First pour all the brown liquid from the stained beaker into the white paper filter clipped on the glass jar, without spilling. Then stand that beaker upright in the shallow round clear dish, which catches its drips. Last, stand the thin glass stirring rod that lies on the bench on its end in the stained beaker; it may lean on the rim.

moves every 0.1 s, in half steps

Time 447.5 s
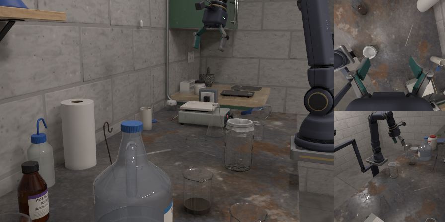C513 R537509537478596482426495567096e605463498

hold
R499504490
R497510477499498502500
R493522455495494504500
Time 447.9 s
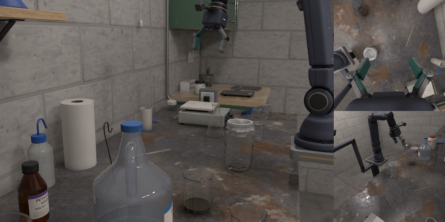C513 R536510534477595481425495566096e606463497

R491536431492492507500
R489548416492492507500
R490556412492492507500
R491562410492490507500
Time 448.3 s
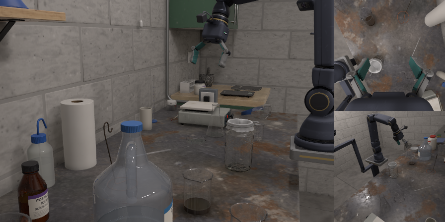C513 R534522515473593473421495561096e611462491

R491566413491490504500
R491568417491492504500
R492570420492492507500
R494572421490492506500
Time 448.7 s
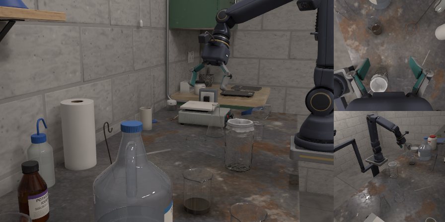C513 R532538496472589465417496556096e613462489

R493574423491492504500
R494576425491492504500
R493578427491492504500
R492582429490492506500
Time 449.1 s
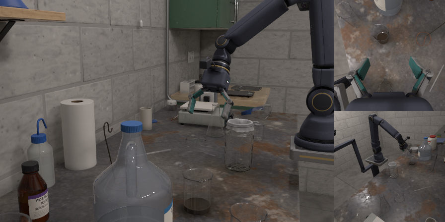C513 R531553481472587458414497552096e607462491

R492582432488490505500
R491582438486490504500
R491582442486488504500
R494566458489490503500
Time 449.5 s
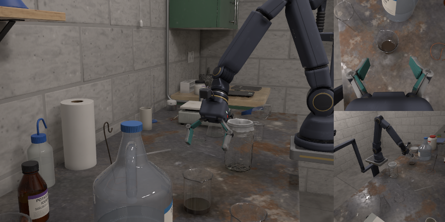C513 R529572467474581448410499544096e590466497

R496544475492494502500
R495524488495496502500
R496510495
R498502499499500502500
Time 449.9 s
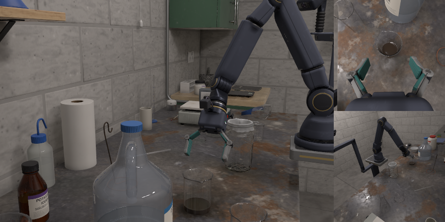C513 R528579463475579444409500541096e582470500

hold
hold
R498502499
R497508494
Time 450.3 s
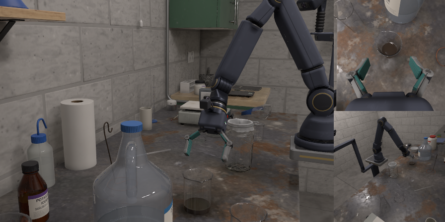C513 R528579463474579444409500541096e582470500

R495516488
R491532479
R485544469
R484548463
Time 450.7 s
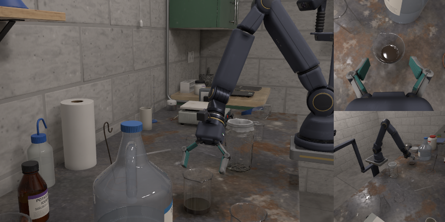C513 R526587457475579444409500541096e574475502

R485548466
R488542473
R489530478e467530509
R492518486
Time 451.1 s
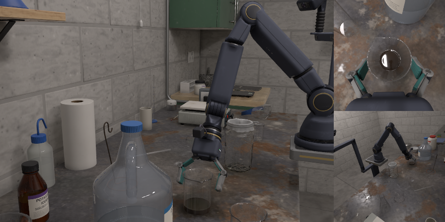C513 R523595451475579444409500541096e564483505

R497508494
hold
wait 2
R500500500500500500470
hold
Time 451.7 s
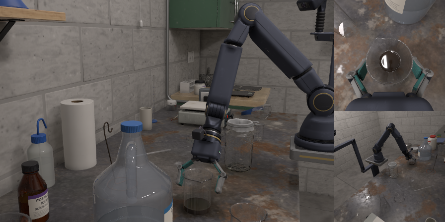C513 R523596451474579444409500541096e562484505

hold
hold
hold
hold
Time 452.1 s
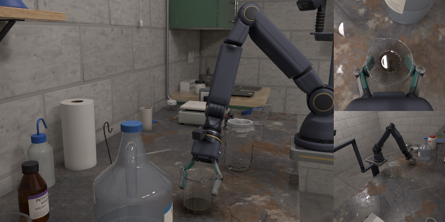C513 R523596451474579444409500541075e562484504

hold
hold
hold
hold
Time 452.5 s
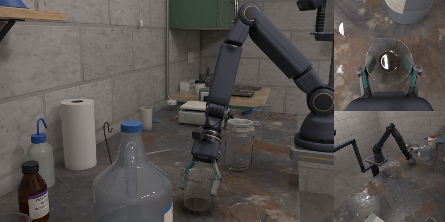C513 R523596451474579444409500541073e562484504

R500496500500500500490
R500488500
R500478500
R500468500
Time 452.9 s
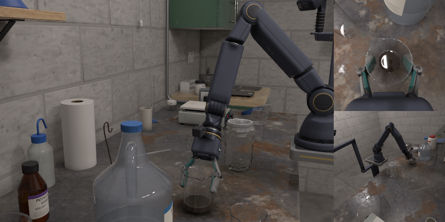C513 R523593451474579444409500541073e564482504

R500464500
R500472500
R500484500
R500494500
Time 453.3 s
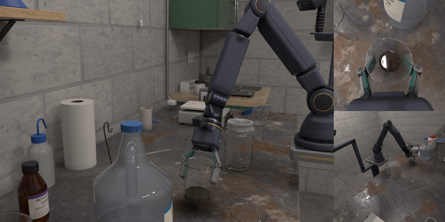C513 R523587451475579444409500541073e569478502

hold
hold
R501492503500496500500
R502484505502490501500
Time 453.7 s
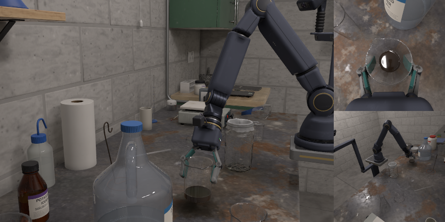C513 R523587451475579444408500540073e570477502

R504476509505480503500
R507468516508472502500
R511462522511468501500
R512460527512466502500
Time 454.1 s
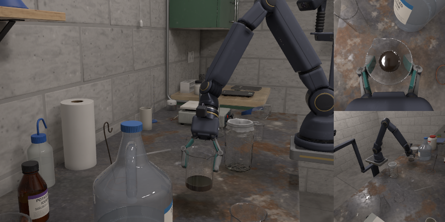C513 R525580455485582444402496521073e576473497

R514462533513466505500
R512464536512466507500
R514466537512466507500
R516468541514466508500
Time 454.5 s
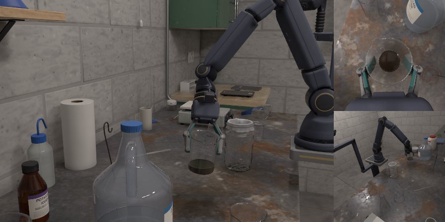C513 R528572462495587450401491495073e583469495

R515470543513466510500
R516472545512466511500
R517474548512466511500
R517476548512466511500
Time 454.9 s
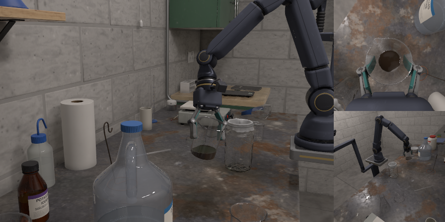C513 R531565473499591458407485468073e590466495

R517480548511466513500
R517482548510468515500
R518482549509468517500
R518484549509468517500
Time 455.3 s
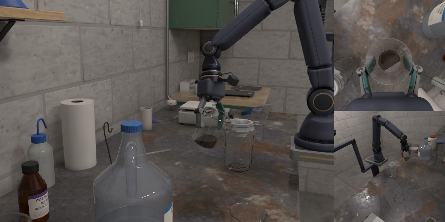C513 R535561484498594465420478444073e597464494

R517486548509468517500
R515488547506468517500
R516490545505468519500
R516490545505468519500
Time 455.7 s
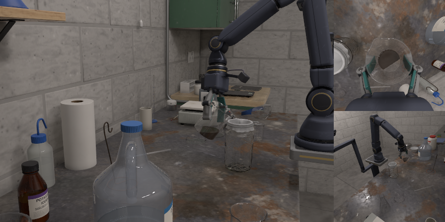C513 R539558495493595469441471425073e603463494

R514492545505468519500
R515494543503470520500
R514496540501470519500
R512496536500468521500
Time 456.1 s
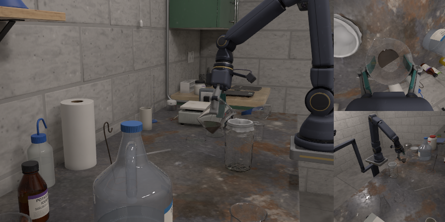C513 R542557504486594468465465413073e606462494

R511498534500468521500
R512500532498470520500
R510502526496472519500
R508502523497474517500
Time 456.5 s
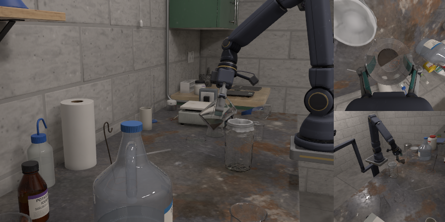C513 R545557511479590462492460409073e606463496

R505502516499482511500
R504502509499490506500
R503500504498494503500
hold
